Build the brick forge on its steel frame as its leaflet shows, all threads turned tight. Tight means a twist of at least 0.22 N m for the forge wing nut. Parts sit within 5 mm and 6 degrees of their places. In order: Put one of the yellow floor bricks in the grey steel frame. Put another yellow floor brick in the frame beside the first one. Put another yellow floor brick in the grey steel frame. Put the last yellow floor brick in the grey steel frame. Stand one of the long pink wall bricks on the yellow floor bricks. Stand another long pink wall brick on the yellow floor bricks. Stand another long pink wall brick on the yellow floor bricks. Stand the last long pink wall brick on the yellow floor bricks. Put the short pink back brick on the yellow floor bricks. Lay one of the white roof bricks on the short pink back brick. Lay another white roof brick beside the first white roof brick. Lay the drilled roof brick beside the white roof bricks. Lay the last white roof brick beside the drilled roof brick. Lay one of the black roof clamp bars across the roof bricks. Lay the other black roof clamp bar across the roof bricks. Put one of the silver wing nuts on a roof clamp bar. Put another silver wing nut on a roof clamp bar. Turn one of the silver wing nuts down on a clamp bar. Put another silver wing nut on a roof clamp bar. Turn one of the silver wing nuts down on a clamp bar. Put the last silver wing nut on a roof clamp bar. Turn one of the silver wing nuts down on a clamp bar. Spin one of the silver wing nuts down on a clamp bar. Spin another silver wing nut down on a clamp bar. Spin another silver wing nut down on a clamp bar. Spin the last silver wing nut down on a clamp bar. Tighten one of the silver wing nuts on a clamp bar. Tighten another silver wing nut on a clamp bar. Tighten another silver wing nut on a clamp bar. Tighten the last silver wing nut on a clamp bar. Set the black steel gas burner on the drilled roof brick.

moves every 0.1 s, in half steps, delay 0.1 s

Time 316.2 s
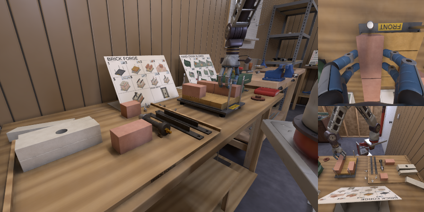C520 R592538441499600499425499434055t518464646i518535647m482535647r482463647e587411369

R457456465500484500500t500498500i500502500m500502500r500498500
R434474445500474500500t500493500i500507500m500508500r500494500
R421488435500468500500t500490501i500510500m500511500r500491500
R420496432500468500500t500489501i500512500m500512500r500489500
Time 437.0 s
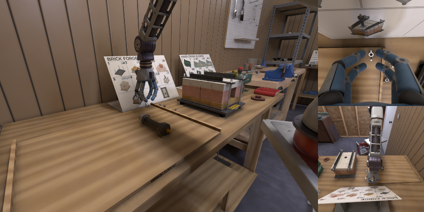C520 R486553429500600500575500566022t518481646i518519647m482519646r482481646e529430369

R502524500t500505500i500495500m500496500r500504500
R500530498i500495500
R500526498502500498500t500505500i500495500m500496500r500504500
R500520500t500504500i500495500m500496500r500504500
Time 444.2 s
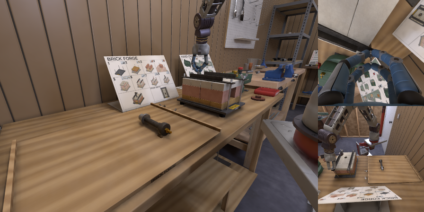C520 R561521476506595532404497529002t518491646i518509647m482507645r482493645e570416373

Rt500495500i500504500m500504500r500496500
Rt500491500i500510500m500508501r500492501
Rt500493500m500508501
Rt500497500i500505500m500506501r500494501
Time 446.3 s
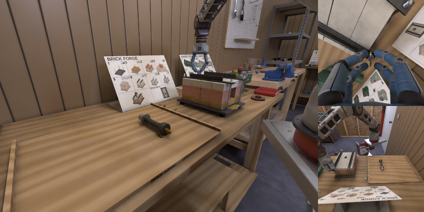C520 R561524476500600501403500526009t518489647i518513647m482513647r482487647e571431385

R500502500500490502500t500506500i500495500m500494500r500506500
R500500500500496500500t500506500i500495500m500494500r500506500
Rt500501500i500497500m500494500r500500499
R498500500500508500500t500510495i500485493m500486493r500516492
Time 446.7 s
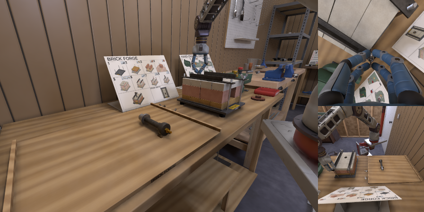C520 R561524476499600501402499521001t518493648i518510648m482507647r482489648e572431385

R498502500500546500500t500520488i500471483m500473483r500530482
R500500500500586500500t500528481i500463474m500465473r500539473
R500500500500604500500i500465475m500466474r500537474
R498498500500608500500t500526483m500466475r500536475
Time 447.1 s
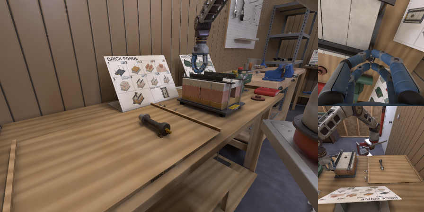C520 R561524476499600501427499568000t518494646i518508646m482505646r482492646e571431385

R498498502500608502500
R498498502500608502500r500536476
R498498502500608500500
R498498502500608500500
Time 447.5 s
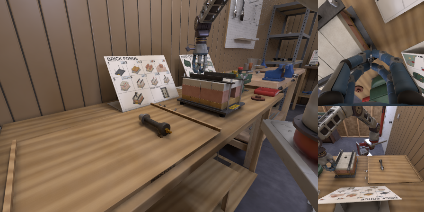C520 R561524476499600500500500600000t518494646i518508646m482506646r482492646e571431386

R498498502500608502500
R500498502500608502500
R500498502500608500500
R500498502500608500500
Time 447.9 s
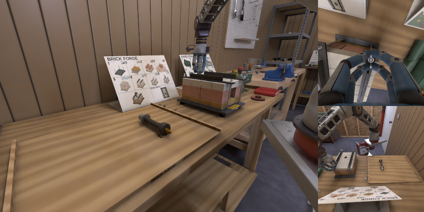C520 R561525476499600500573500569000t518494646i518508646m482506646r482492646e572431386

R498498502500608500500
R500498502500608500500
R500498502500608500500
R500498502500608500500
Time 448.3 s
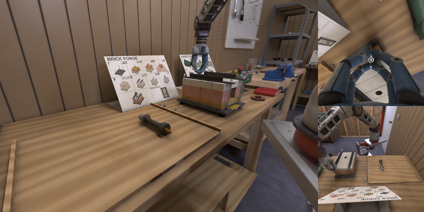C520 R561525476499600500600501494000t518494646i518508646m482506646r482493646e571431386

R500498502500608500500
R500498500502608500500
R500498500502608500500
R500498500500600502500
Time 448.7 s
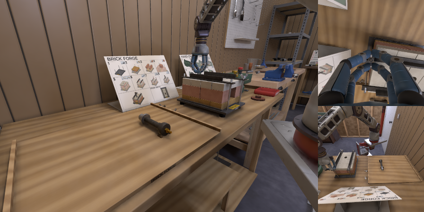C520 R561525476499600501565501424000t518494646i518508646m482506646r482493646e571431385

R500498500500564502500
hold
hold
hold
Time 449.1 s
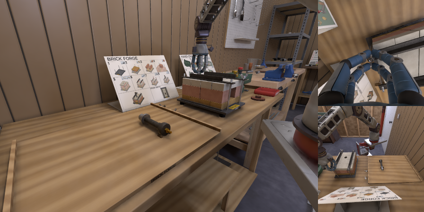C520 R561525476499600501541501409000t518494646i518508646m482506646r482493646e572431385

R500496502t500514493i500480490m500481490r500519491
R500494502t500499500i500499500m500499500r500501500
R500494500500500500500i500501500m500501500r500499500
R500492500
R500486500t500500499r500500499
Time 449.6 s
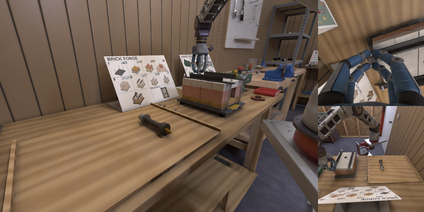C520 R561524476499600501541501409002t518492647i518510647m482509647r482490647e572431385

R500482500t500499499i500500499m500500499r500500499
R500476500t500495499i500504499m500504499r500496499
R498472498500496500500t500491500i500509499m500509499r500492500
R486474486500478500500t500491501i500509501m500510501r500491501
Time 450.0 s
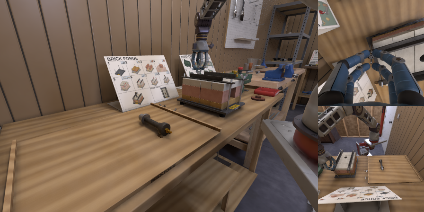C520 R561519476499600501542501409010t518487646i518514646m482512646r482487646e572429384

R470482473500456500500i500505501m500507501r500494501
R454490458500434500500
R446498449500416498500
R440502444500408498500t500499500
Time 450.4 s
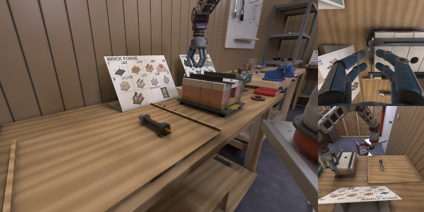C520 R552516467499600501579501438021t518482647i518519646m482518647r482482647e567421378

R441504442500408500500
R441502442500408500500
R438502443500408500500
R438504443500408500500
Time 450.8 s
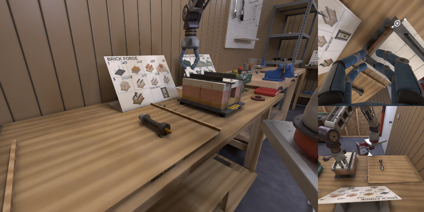C520 R539517455499600501600501504022t518481647i518519646m482519647r482482647e562414370

R440508444500408500500
R440524444500408500500
R440540444500408500500
R442554446500410500500
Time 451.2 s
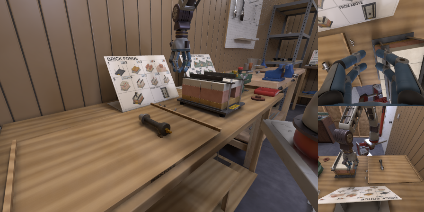C520 R525522442499600501574500567022t518481647i518519646m482519647r482482647e555411365

R444564448500412500500
R451572454498422498500
R460578461498438498500
R475590478498464500500
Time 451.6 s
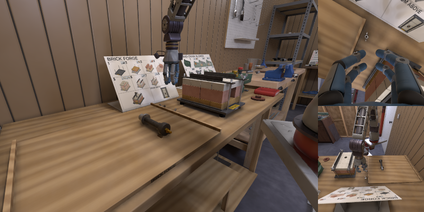C520 R514537432500600500525500597022t518481647i518519646m482519647r482482647e547415365

R491596491
R498580500500498502500
R500556500
R502528500
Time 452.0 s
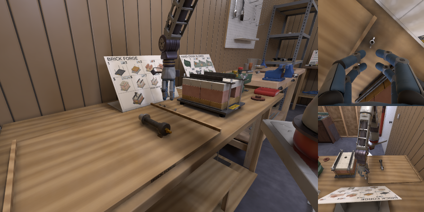C520 R513554431500600500519500598022t518481647i518519646m482519647r482481647e543423372

hold
R500500500
hold
Rt500502500i500499500m500498500r500502500
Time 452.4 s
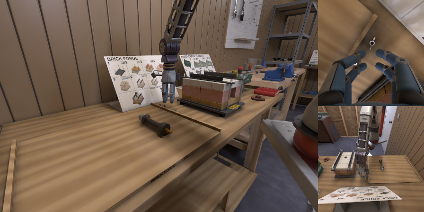C520 R513556431500600500519500598022t518481647i518519646m482519647r482481647e543424372

R500504500t500503499i500496499m500496499r500504499
R500510500502500500500t500511496i500484494m500484494r500516494
R502518500t500501500i500498500m500499500r500501500
R502522498t500506498i500492497m500492497r500508497
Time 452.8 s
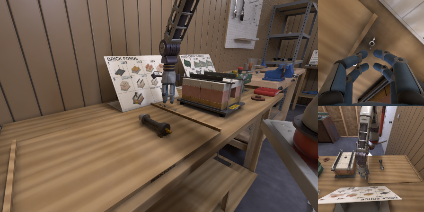C520 R513558431499600501519499598005t518488644i518509644m482509644r482491644e543425373

R500524500t500496502i500507503m500507503r500493503
R500520500
R500516500
R500510500
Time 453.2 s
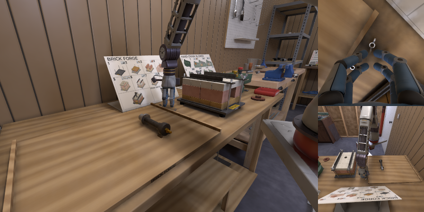C520 R514562431500600501519500598015t518485646i518515646m482515646r482485646e542427374

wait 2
R500500500
hold
Rt500501500i500499500m500498500r500502500
Rt500505500i500495500m500495500r500505500
Rm500495500
Rt500505500i500495500m500495500r500505500
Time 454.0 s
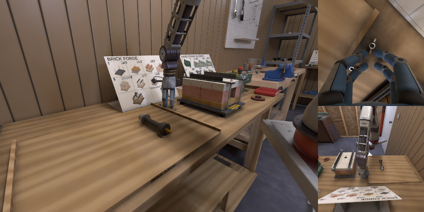C520 R514563431499600501519499598010t518487646i518514647m482513647r482487647e542428375

Rt500505500i500495500m500495500r500505500
Rt500504500i500495500m500495500r500505500
Rt500505500i500498500m500495500r500505500
Rt500502499i500496499m500497499r500503499
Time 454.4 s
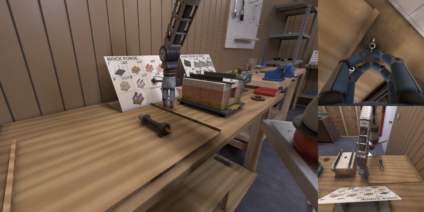C520 R514563431499600501519499598002t518492647i518510647m482508647r482492647e542428375

Rt501505497i500491496m500493496r500507496
Rt501508496i500486493m500488494r500511494
Rt500508496i500486493m500488494r500511494
Rt500509496m500488494r500512494
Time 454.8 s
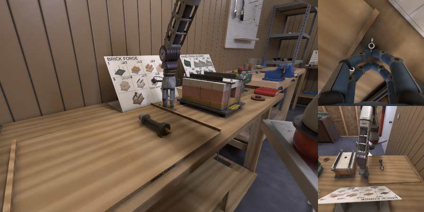C520 R514563431499600501519499598000t519493646i518508646m482506646r482494646e542428375

hold
hold
R507492505r500511495
R514484512
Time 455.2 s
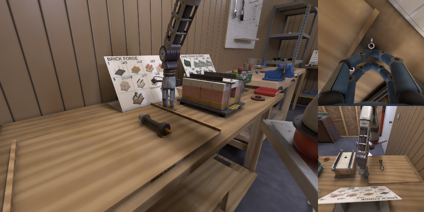C520 R514562431500600501519500598000t518493646i518508646m482506646r482494646e542428375

R519488517
R521500518
R514510512
R505512505
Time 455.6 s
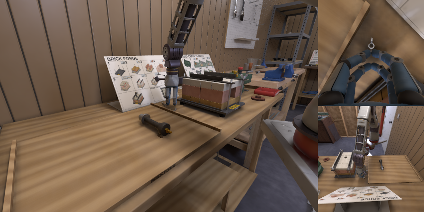C520 R518562435499600501520500598000t518493646i518508646m482506646r482494646e545428376

R500510500
hold
R500500500
hold
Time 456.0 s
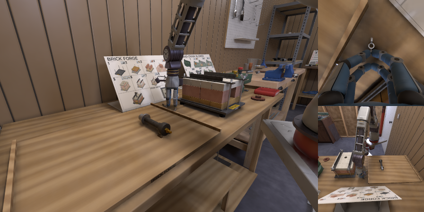C520 R518563435499600501519500598000t518493646i518508646m482506646r482494646e545429377

Rt500507497i500490496m500491496r500509496
R498500502t500502499i500497499m500497499r500503499
Rt500499500i500501500m500501500r500499500
R498500500
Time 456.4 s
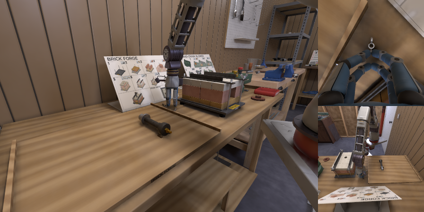C520 R518563435500600501519499598001t518492646i518509647m482507646r482493646e545429377

Rt500499500m500501500r500499500
R500498500t500499500i500501500
R500496500t500497500i500503500m500503500r500497500
R500492500t500494500i500507500m500507500r500493500
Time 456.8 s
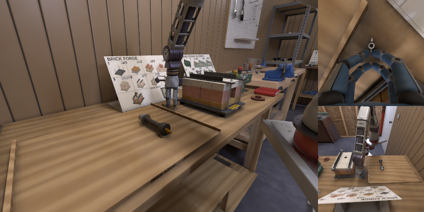C520 R518562435499600501519499598005t518490647i518511647m482508646r482492646e545429376

R500486500t500491500i500509500m500510500r500490500
R500480500i500506500
R500480500m500506500
R500488500r500497500
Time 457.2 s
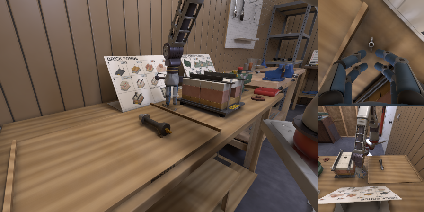C520 R518559435499600501519499598021t518481647i518518647m482518646r482483646e545426375

hold
hold
R483492505500522500500
R468484511500542500500
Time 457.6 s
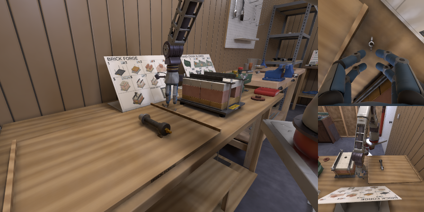C520 R516558435499600501526499597022t518481647i518519647m482519646r482481646e545426375

R464488512500548500500
R468494511500544500500
R479498507500526500500
hold
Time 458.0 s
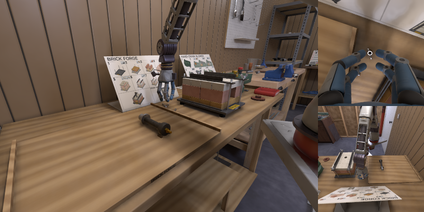C520 R510556437500600501553500585022t518481647i518519647m482519646r482481646e542428375

hold
hold
R500502498500480500500
R498504498500462500500
R498514498500462500500
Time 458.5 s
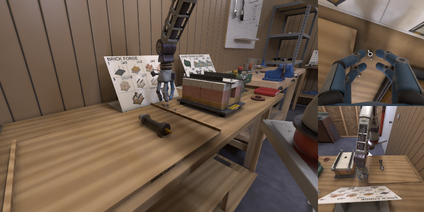C520 R510556437500600501544500590022t518481647i518519647m482519646r482481646e541428375

R500524498500472500500
R500532500502484500500
R500532500
R500520500500500500500
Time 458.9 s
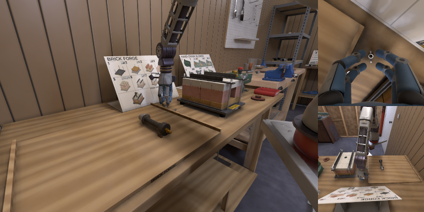C520 R510561437500600501528499596022t518481647i518519647m482519646r482481646e540431377

R500506500
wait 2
Rt500502500i500498500m500499500
Rt500505500i500495500m500496500r500504500
Rt500505500
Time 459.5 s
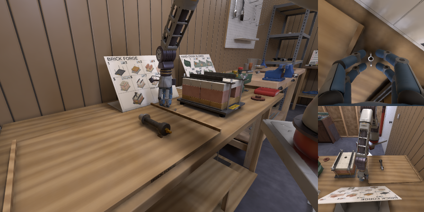C520 R510563437500600501528499596020t518482647i518518647m482519646r482481646e540432377

Rt500505500i500495500m500496500
Rt500505500i500495500m500496500r500504500
Rt500505500i500495500m500496500
Rt500505500i500495500m500496500r500504500
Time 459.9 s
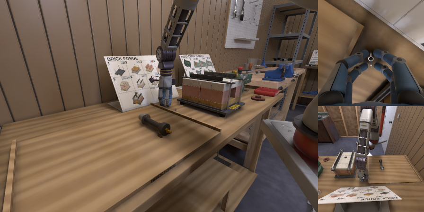C520 R510563437500600501528499596007t518489647i518512647m482514646r482486646e540432377

Rt500505500i500495500m500496500r500504500
Rt500501500i500497500m500496501r500504501
Ri500499499m500496500r500504500
Rt500499499m500495500r500505500
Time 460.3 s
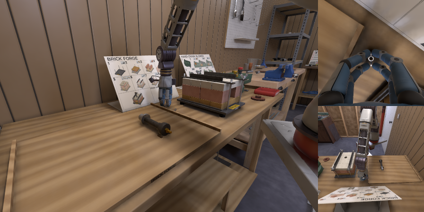C520 R510563437500600501528499596002t518492647i518509648m482509647r482490647e540432377

Ri500500499m500498499r500503499
Rt500512495i500483493m500485493r500514493
Rt500522489i500470483m500472483r500528483
Rt500528483i500462474m500462473r500537474
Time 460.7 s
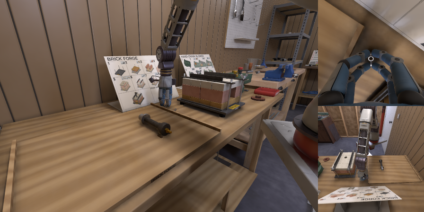C520 R510563437500600501528499596000t518493646i518508646m482507646r482492646e540432377

Rm500464474r500536475
Rt500526484
Rr500535476
Rm500464475
R500496500
R502476502500498500500
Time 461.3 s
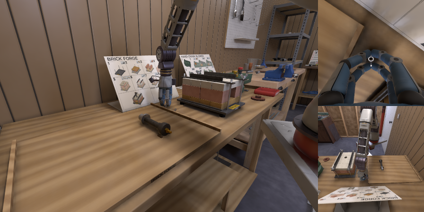C520 R510563437500600501528499596000t518494646i518507646m482507646r482493646e540432377

R506450503500492500500
R515428508500476500500
R524416514500460498500
R533410522500448498500
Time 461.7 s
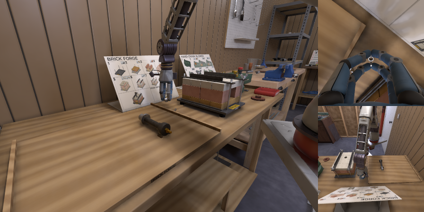C520 R512551438499600501516499599000t518494646i518507646m482507646r482493646e545424372

R539412524498438500500
R544414527498432500500
R544416527500430498500
R546422530500424498500
